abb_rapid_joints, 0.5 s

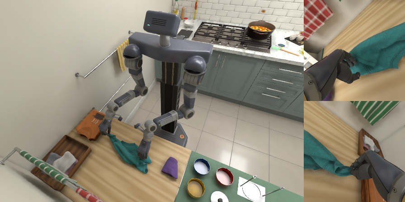R joints 3 -2 12 99 3 -55 -3, 467 -294 853, 9 -2 -100, 97 -21 9, 0, tips 15 39 125, 23 50 126, 4 48 125, -13 47 122, -28 49 109. L joints -7 11 -28 84 -16 -63 38, 476 20 826, 0 0 -100, -100 4 0, 28, tips 15 -25 124, 21 -69 126, 4 -69 125, -13 -70 122, -28 -72 109. Torso joints 672. Base. Camera 829 331 1899, -58 -33 -75, -44 90 -6
T_ROB_R: MoveAbsJ [2.9,-2.4,12.3,99.2,3.0,-54.6,-3.5], vmax, fine, tool0;
T_ROB_R: g_MoveTo 0.0;
T_ROB_R: Set_thumb [15.0,39.0,124.7];
T_ROB_R: Set_index [22.7,49.9,125.6];
T_ROB_R: Set_middle [4.0,48.5,125.4];
T_ROB_R: Set_ring [-12.5,47.2,121.9];
T_ROB_R: Set_little [-28.1,49.2,109.2];
T_ROB_L: MoveAbsJ [-7.1,10.9,-28.5,84.1,-16.4,-63.2,37.8], vmax, fine, tool0;
T_ROB_L: g_MoveTo 28.4;
T_ROB_L: Set_thumb [15.3,-25.4,124.0];
T_ROB_L: Set_index [21.1,-68.7,125.8];
T_ROB_L: Set_middle [4.3,-69.0,124.8];
T_ROB_L: Set_ring [-12.7,-69.7,121.8];
T_ROB_L: Set_little [-27.5,-71.5,109.0];
Set_torso [672.4];
Set_base [0.0,0.0,0.0];

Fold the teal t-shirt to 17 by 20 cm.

T_ROB_R: Set_thumb [18.9,69.1,110.6];
T_ROB_R: Set_index [18.5,31.3,116.7];
T_ROB_R: Set_middle [4.9,39.8,120.8];
T_ROB_R: Set_ring [-12.5,47.9,121.8];
T_ROB_R: Set_little [-27.7,49.8,109.4];
T_ROB_L: MoveAbsJ [-7.4,10.5,-28.5,80.8,-17.5,-60.1,39.8], vmax, fine, tool0;
T_ROB_L: g_MoveTo 29.3;
T_ROB_L: Set_thumb [15.3,-24.9,123.7];
T_ROB_L: Set_index [21.1,-68.8,126.0];
T_ROB_L: Set_middle [4.4,-69.3,124.9];
T_ROB_L: Set_little [-27.6,-71.8,109.0];
Set_base [-0.1,0.1,0.0];
